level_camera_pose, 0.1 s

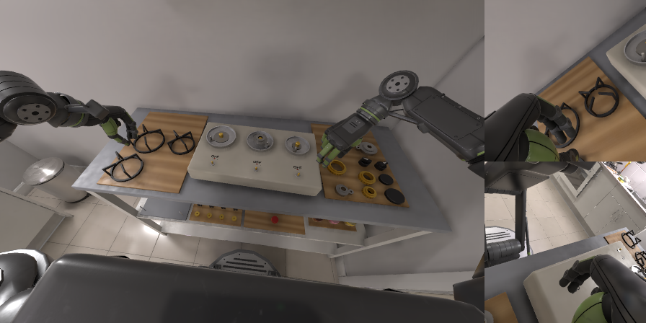R 284 403 309, 1 100 -1, -90 0 -43, 55, tips 15 12 124, 24 82 126, 6 82 125, -10 40 66, -21 39 60. L -339 347 342, 0 100 0, -10 0 -100, 13, tips 15 -33 124, 24 -61 125, 6 -61 125, -10 -40 66, -21 -39 59. Base. Camera 542, 0 80 59, 100 0 0
R571601327501600499410500457055t500500500i500500500m500500500r500500500l500500500 L415587335500600500490500400013t500500500i500500500m500500500r500500500l500500500 B500500500

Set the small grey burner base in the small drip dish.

R581605320501600499417500444056l499500500 Lr500500499l501500500
